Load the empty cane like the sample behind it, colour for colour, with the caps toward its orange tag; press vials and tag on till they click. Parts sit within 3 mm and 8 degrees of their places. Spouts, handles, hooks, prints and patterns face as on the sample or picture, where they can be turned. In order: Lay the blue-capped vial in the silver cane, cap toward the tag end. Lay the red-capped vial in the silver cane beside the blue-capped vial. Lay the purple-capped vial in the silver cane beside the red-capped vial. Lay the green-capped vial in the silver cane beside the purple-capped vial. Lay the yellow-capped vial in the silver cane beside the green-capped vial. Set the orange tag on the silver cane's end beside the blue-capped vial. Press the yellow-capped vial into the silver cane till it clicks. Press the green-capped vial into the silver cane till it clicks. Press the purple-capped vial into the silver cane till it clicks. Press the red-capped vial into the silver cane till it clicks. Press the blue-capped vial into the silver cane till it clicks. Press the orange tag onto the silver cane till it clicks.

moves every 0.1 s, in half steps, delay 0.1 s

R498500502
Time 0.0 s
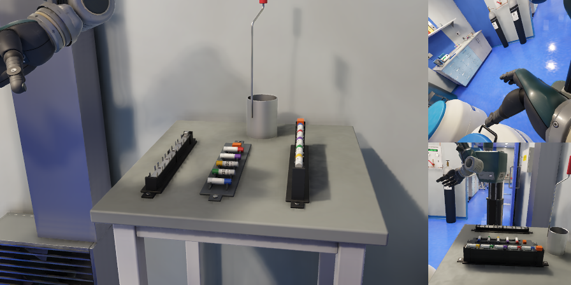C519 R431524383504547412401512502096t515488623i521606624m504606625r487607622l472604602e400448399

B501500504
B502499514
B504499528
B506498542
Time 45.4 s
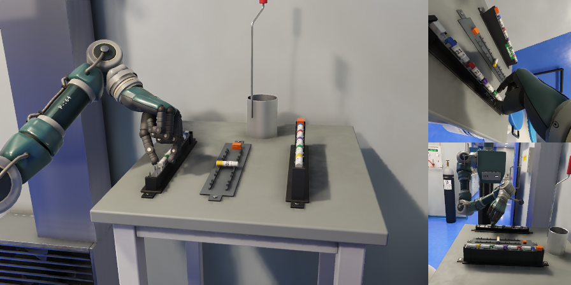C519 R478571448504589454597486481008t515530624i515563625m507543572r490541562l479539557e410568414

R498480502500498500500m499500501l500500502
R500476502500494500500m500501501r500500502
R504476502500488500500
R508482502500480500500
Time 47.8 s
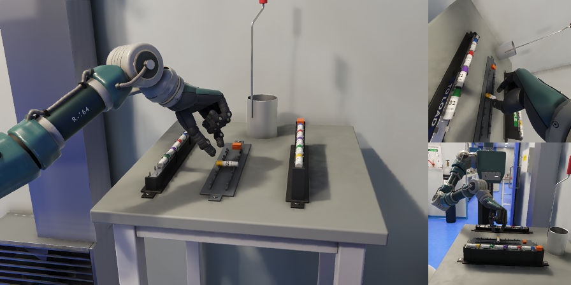C519 R504567450545589494542485590009t515530625i515564625m507544574r490540566l479539560e418553378

R514508500502468500500
R508506502502476500500
R506504502500484500500
R502502502500490500500
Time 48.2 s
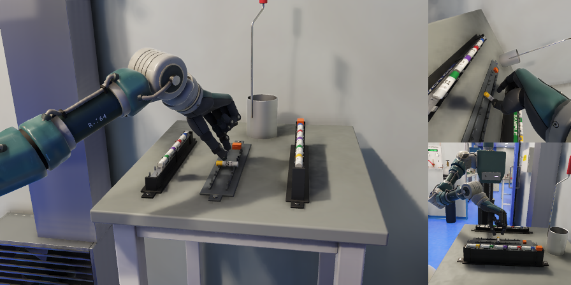C519 R507568450545589504523484596009t515530625i515564625m507544574r490540566l479539560e421549376

hold
hold
hold
R498508502
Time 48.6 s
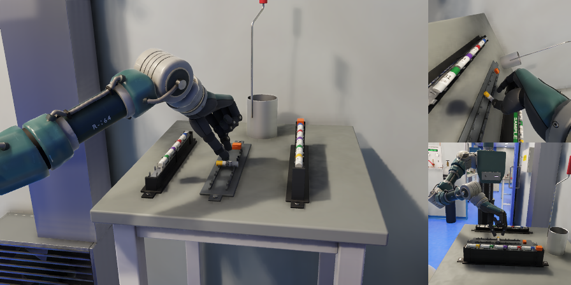C519 R508568451545589505520484597009t515530625i515564625m507544574r490540566l479539560e421549376

R498518502
R496526502
R498526502t500504499i500498500
R498518500498500500500t500506499i500496500
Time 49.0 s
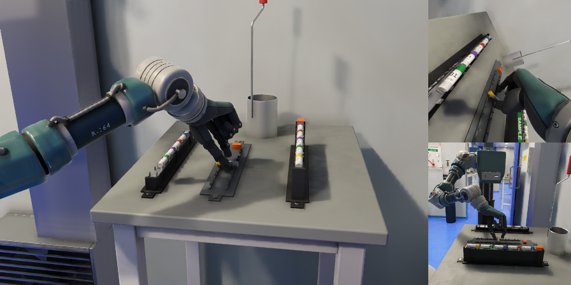C519 R507573450545589505520484597008t515531625i515564625m507544574r490540566l479539560e420551377

R498510502t500506500
Ri501496500
Rt500498500i500496500
Ri500496500
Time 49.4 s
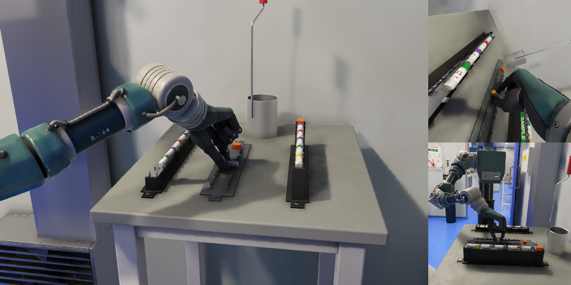C519 R507574450545589505520485597001t514535625i516559625m507544574r490540566l479539560e419551377

Ri500497500
Rt501506499i500497499r500500499l500500499
R498496500t502509498i501497498m500500497r500500497l501500497
R498492500
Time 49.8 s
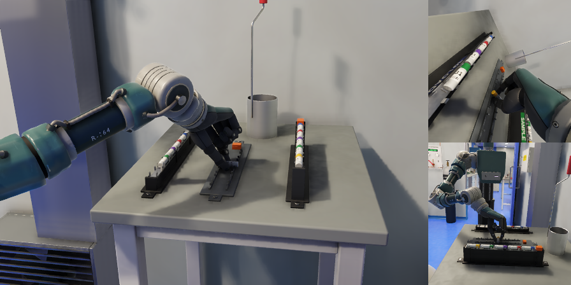C519 R507574450545589504520485597000t515536624i516558625m507544573r490540565l479539559e419551377

R498484502500502500500t501505499m500500497r500500497l501500497
R496476502500506500500t500503499m500500497r500501498l500501498
R492472500500514498500m500500497
R488472498500522498500i500496499r499501499l500501499
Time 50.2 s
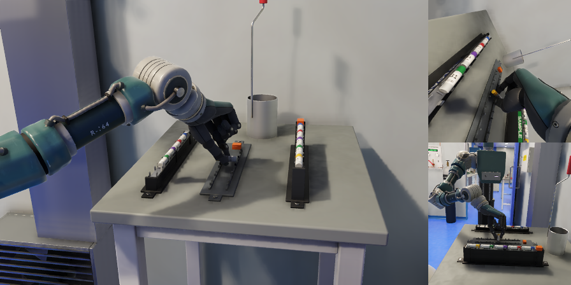C519 R507570450545589502525485596000t515536624i516558625m507544569r491541562l479540555e420551376

R482474498500530500500r499501499
R476476497500536500500
R472480495500538500500
R470486493500540500500
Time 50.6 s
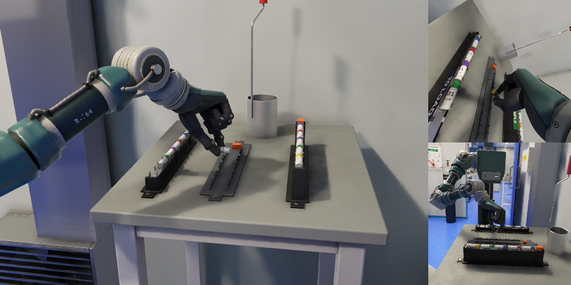C519 R502565448544589492547485587000t515536624i516558625m507544568r490541561l479540555e417554377

R468492491498540500500
R468498493498540500500
R470498493500540500500
R468498491500540500500t501504499i501496499
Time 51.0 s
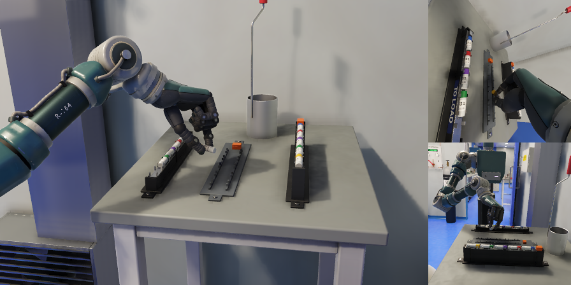C519 R496565446539590479570485569000t515536624i516558625m507544568r490541561l479540555e413559382

R468498491498540500500
R470500491498540500500r500500499
R470500491498540500500t500505499i500495499m500500499l500500499
R468498491498540500500
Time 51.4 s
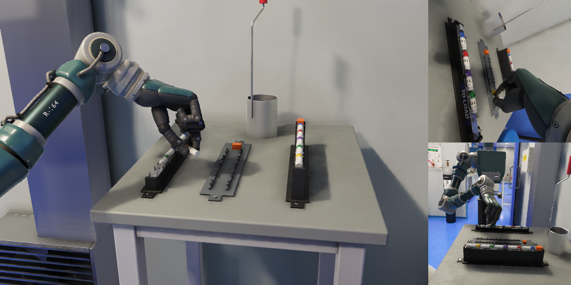C519 R490565443531590468588486546000t515536624i516558625m507544568r490541560l479540555e410564388

R468500491500540500500m500500499r500501499
R470500491500540500500t501505499i501495498m500500499
R470502491498540500500
R470504491498540502500
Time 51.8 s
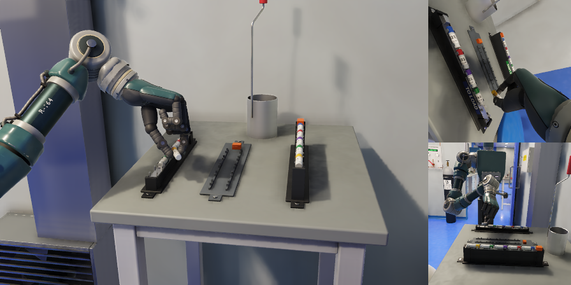C519 R483565440521590461597486518000t515536624i516558625m507544567r490542559l478540554e409567396

R472504489498540502500i501496499
R476504491498538500500t500504499i500497499e505502528
R480504494498536500500m500500501
R484504496500530500500r500499501
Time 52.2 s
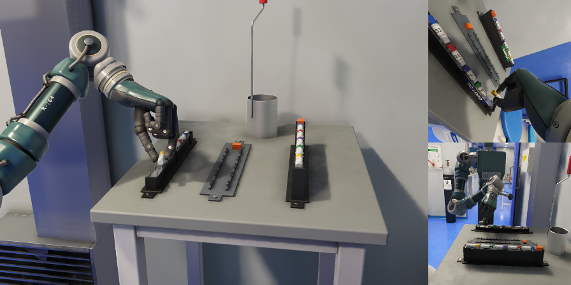C519 R477566437508589456599487491000t514536624i516558625m507544567r490542559l478540554e409568402

R488502498500522500500t501504499l501500501
R492502498500514500500
hold
hold
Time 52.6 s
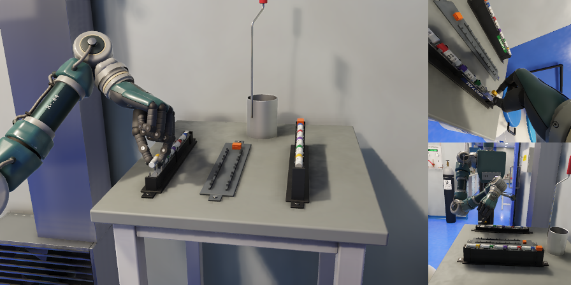C519 R476567437503590456597487479000t515536624i516558625m507544568r490541560l479540555e409568405

R498498502498500500500
hold
hold
R500506504500502500500
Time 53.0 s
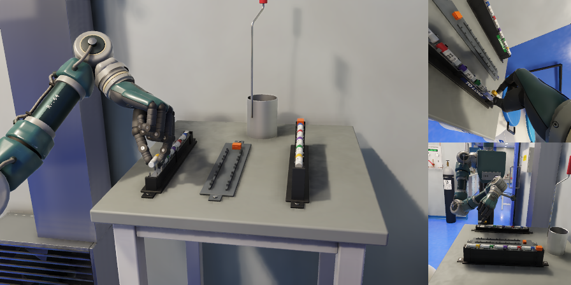C519 R476566437503589455597487479000t515536624i516558625m507544568r490541561l479540555e409568405

R500512504
R500516502500502500500
R498516502
R498514502
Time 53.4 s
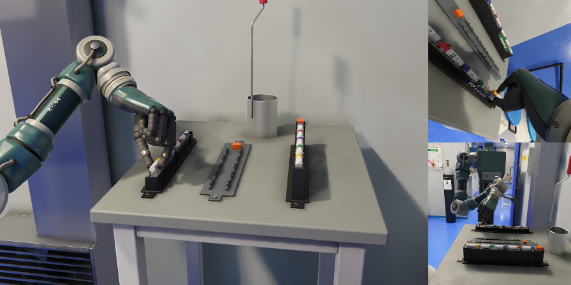C519 R476569437502589455597487478000t515536624i516558625m507544568r490541561l479540555e408569406

R498512502t500503499i500497499
R498508502t500501500i500499500
R498504502t500499500i500501500
Rt500499500i500501500
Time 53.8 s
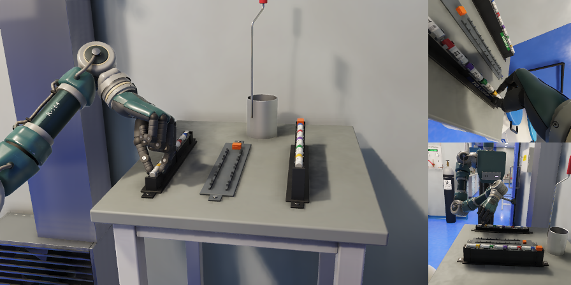C519 R476571437502589455597487478001t515535625i516559625m507544568r490541561l479540555e407569405

Rt500498500i500502500
R498500502t500497500i499503500
Rt500497500
Rt501497500m500500502r500500502l500500502
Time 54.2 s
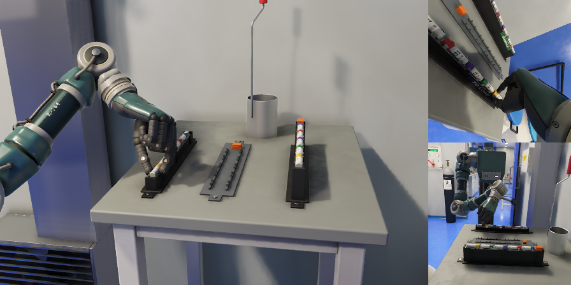C519 R476571437502589455597487478005t514532625i515562625m507544568r490541561l479540555e407569405

R498498502t501497500i500502500m500499504
R498492502i500502500m499500505r500500502
R498484502m499499503r500500502l500500502
R500476504m500500502r500500502
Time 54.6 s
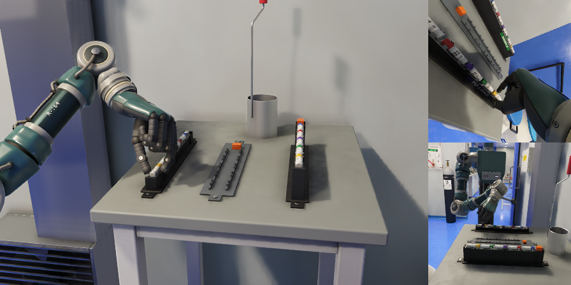C519 R476570437502589455597487478009t515530625i515564625m506543572r490541563l479540557e407569406

R502474506500496500500m500500502r500500502
R504474510500488502500l500500501
R508478514498480502500r500499501
R514486520498474502500r500499501l500499501
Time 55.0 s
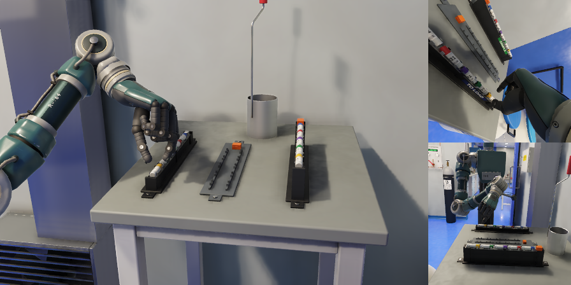C519 R477565439505589455598488486009t515530624i515564625m506543574r490541565l478540559e410567406

R519494526498468502500
R523498531498464502500l501499501
R527500535498462502500
R529500539498462502500
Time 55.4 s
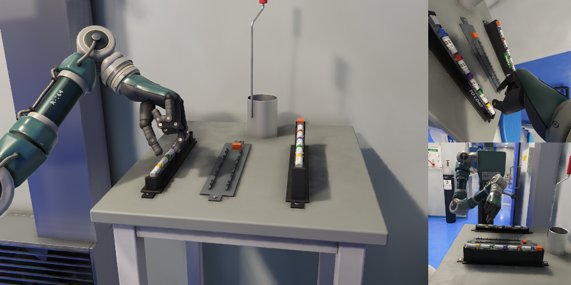C519 R483564445515589456599489511009t515530624i515564625m506543574r490540566l479539560e412566404

R529500539498462502500
R529500539498462502500
R529500537498462502500
R531498537498462500500e524480483
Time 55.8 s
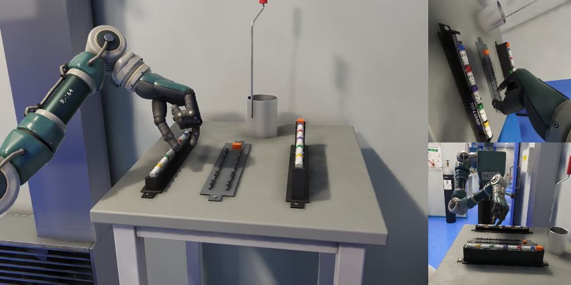C519 R490564453525588460592491538009t515530624i515564625m506543574r490540566l479539560e416564403

R531498537498462500500e533470471
R529500537498462502500e537466471
R529500537498462504500e530470481
R529500539498462502500
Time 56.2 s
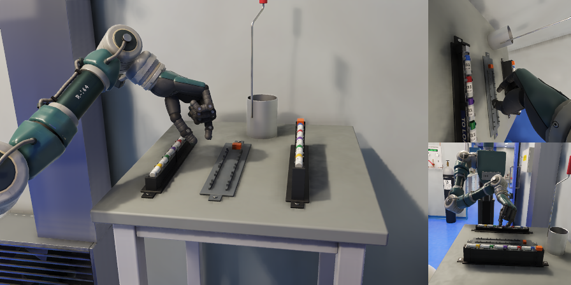C519 R497564460534588467578493562009t515530624i515564625m506543574r490540566l479539560e423557398

R531500537498462502500
R531502537498462502500
R531504537498462502500
R531508537498462502500
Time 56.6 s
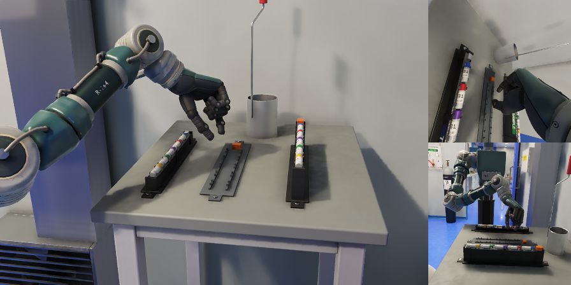C519 R504565468541588476558496581009t515530624i515564625m506543574r490540566l479539560e428553398

R531510535498462502500
R527512533498462504500
R523512531500464504500
R519510524500468502500
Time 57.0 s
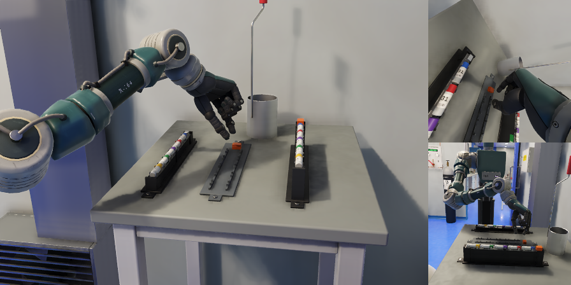C519 R511567476544589486534498594009t515530624i515564625m506543574r490540566l479539560e433547399

R516508516500474500500
R508506510498482500500
R504504508500490500500
R500502506500496500500
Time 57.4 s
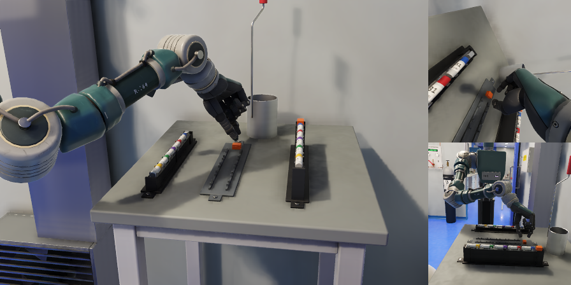C519 R514569478545589492520498598009t515530624i515564625m506543574r490540566l479539560e435545400

hold
hold
R496508502
R496518502500498500500
R498526500
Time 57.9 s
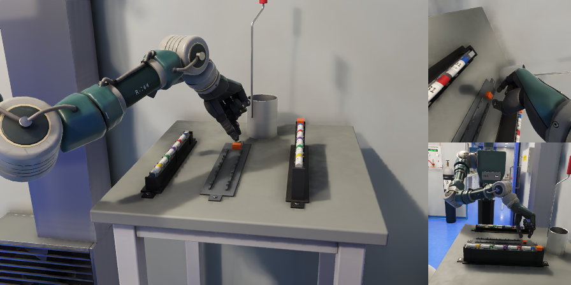C519 R513570479545589492520498598009t515530624i515564625m506543574r490540566l479539560e434545400

R498526500t500503500i500498500
R498518502t500505500i500496500
R498508502t500505500i500496500
R498502502t499505500i500495500
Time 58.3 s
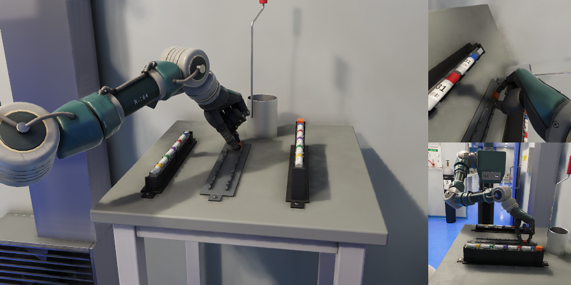C519 R514574478545589493519498598005t515533625i516562625m506543574r490540566l479539560e433547400

Rt500503500i501495500
Rt501504499i501496499m500500499l500500499
R498502502t501506498i501494498m500500497r500500498l500500498
Rt501508497i501494497r500500497l501500497
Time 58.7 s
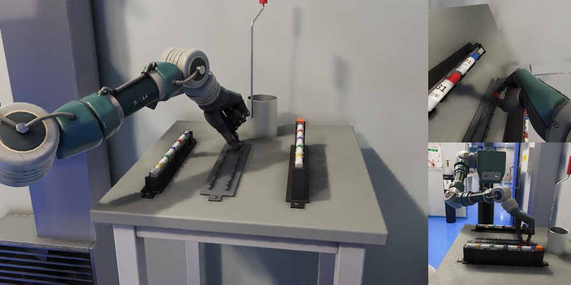C519 R513575478545589493519498598002t515534625i516560626m506543573r490540565l479539559e433547400

R498496502t501506498m500500497r500500497
R498490502t501507498m500500497r500500497l501500497
R498480502498498500500t501504499i500496499m500500497r500500497
R496472502498496500500t501503499i500497499m500500497r500501498l500501498
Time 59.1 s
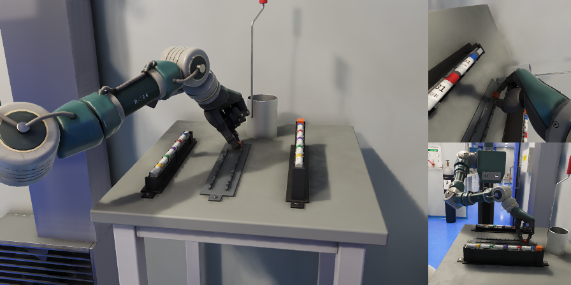C519 R513573478545589493519499598002t515535624i516560625m506544569r490540561l479539556e434546400

R492466504498488500500
R488464506496480500500
R484466506496470500500
R480470508494464500500
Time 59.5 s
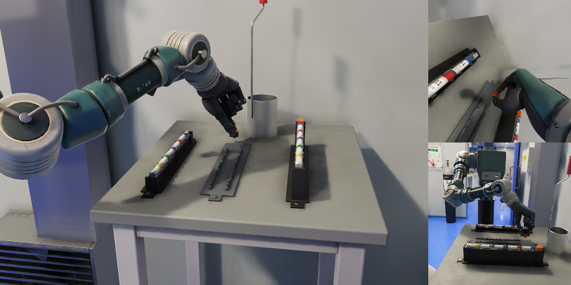C519 R511566479546589497505501600003t515534624i516560625m506544568r490541560l479540555e437542399

R476478509494462502500
R472484511494460502500
R472492511494460502500
R472498511492460500500
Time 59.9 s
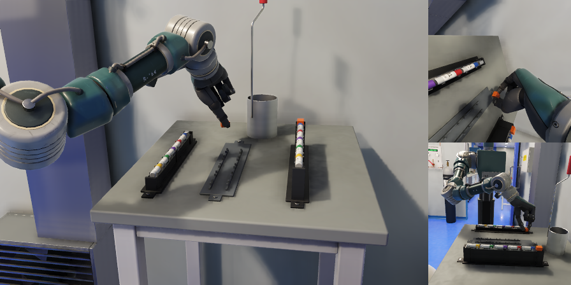C519 R506562481546589507476505597002t515534624i516560625m506544568r490541560l479540555e439538398

R472500513492460500500
R472500513494462500500
R472498511494462502500
R472500509494460502500
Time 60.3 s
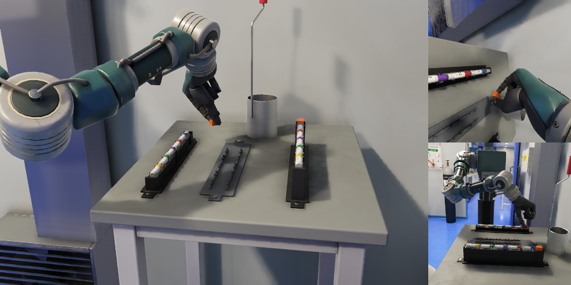C519 R500562484543589515450510586002t515534624i516560625m506544568r490541560l479540555e441536400

R472498511494460500500
R472500513492462500500
R472500513492462500500
R474502511494460502500
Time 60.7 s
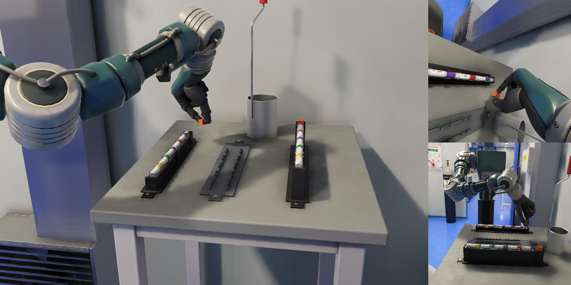C519 R495562486538590522427514567002t515534624i516560625m506544568r490541560l479540555e443533404

R474504511494460502500
R474508511492462500500
R474510511492462500500
R476508509494462500500
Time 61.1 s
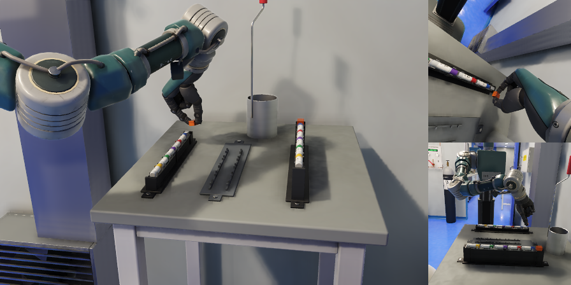C519 R489564489530591528411516543002t515534624i516560625m506544568r490541560l479540555e445530409

R480508510494464502500
R486508508494470502500
R490506506496478500500
R492504502498486500500
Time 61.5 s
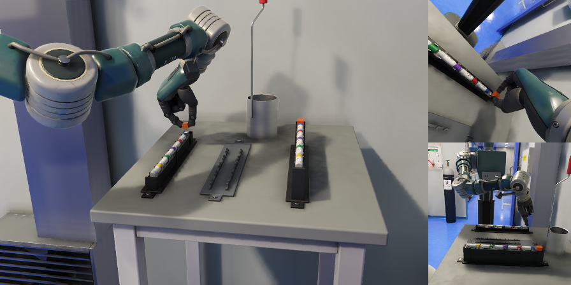C519 R486566490523592531404517522002t515534624i516560625m506544568r490541560l479540555e446528414

R494500502498494500500
hold
hold
hold
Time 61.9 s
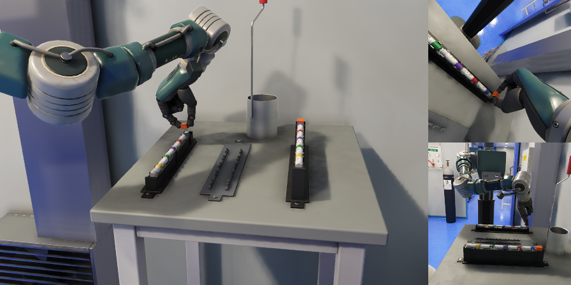C519 R485566490522592531403517519002t515534624i516560625m506544568r490541560l479540555e446528415

hold
R498500500
R498502500
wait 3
R500502500
R500504500502498498500
R500506500
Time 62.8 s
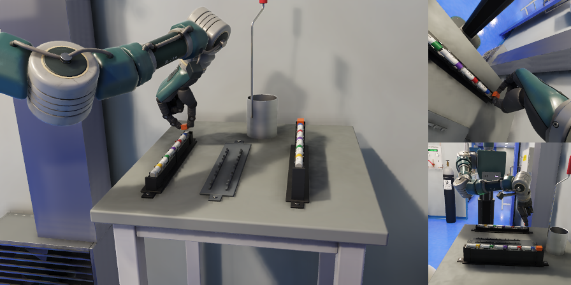C519 R486567490522592531403517519002t515534624i516560625m506544568r490541560l479540555e446528415

R500506500
R500504498500500502500
R502500494504500504500
R504500494512500510500
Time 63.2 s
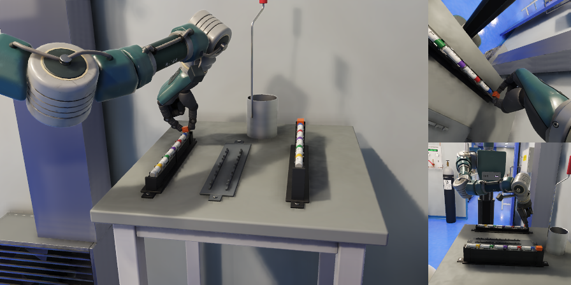C519 R486568490522592532403516518002t515534624i516560625m506544568r490541560l479540555e446529415

R502502494520500516500
R502504496522500521500
R502504496520500518500
R500502500512500510500
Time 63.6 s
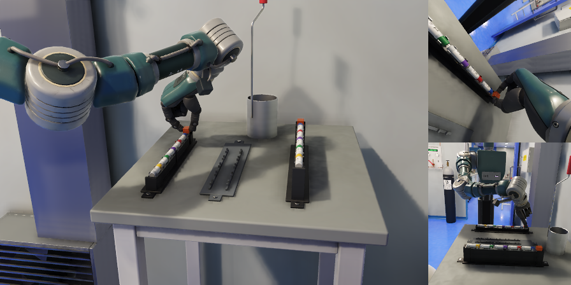C519 R487568489511589545402502520002t515534624i516560625m506544568r490541560l479540555e445530415

hold
R498500502500500500500
hold
hold
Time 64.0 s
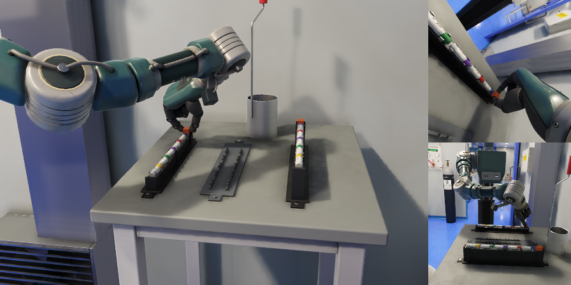C519 R487569489508587548402498520002t516534624i516560625m506544568r490541560l479540555e445531415

R496500500
R496502500t499503499i500498499
Rt500501500i500499500
R498502502t500499500i500501500
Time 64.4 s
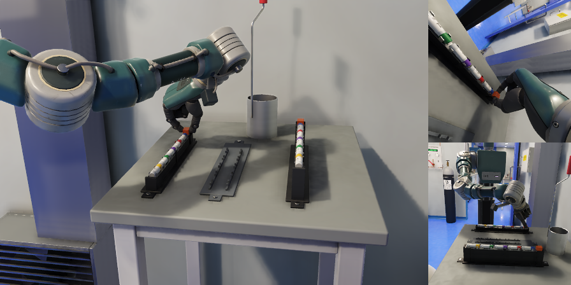C519 R487569489508587548402498520003t515534624i516560625m506544568r490541560l479540555e445531415

R498502502t501498500i500501500
Rt501498500i500502500
Rt500498500
Ri500502500
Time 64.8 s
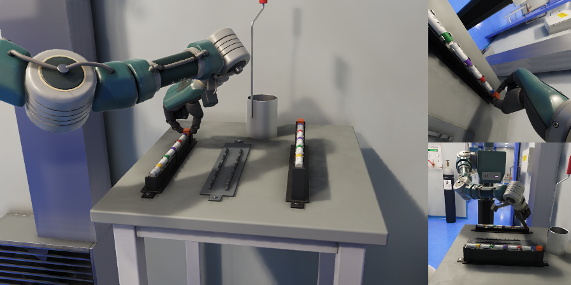C519 R487569489508587548402498520006t516532624i516562625m506544568r490541560l479540555e445531415

Rt500498500m500500502r500500502l500500502
R498494500t500498500m500499504r500500504
R498488500r500500504
R498478500i499501500m500499503l500500502e506484490
R496470500500504500500m500500502r500500502e510478482
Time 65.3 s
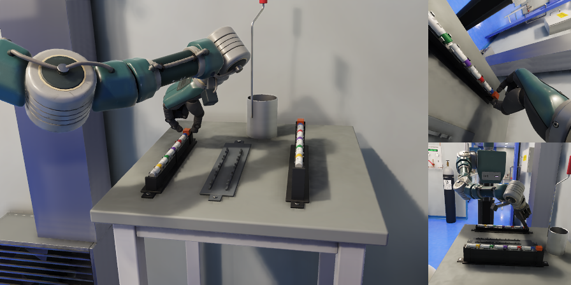C519 R487568489508587548402498520008t515530624i516564625m506543571r491540564l479540557e445530414

R494466494502510502500l500500502e507488474
R492468488504516504500m500501502e501500468
R493472478504524506500
R491476472504530506500l500499501
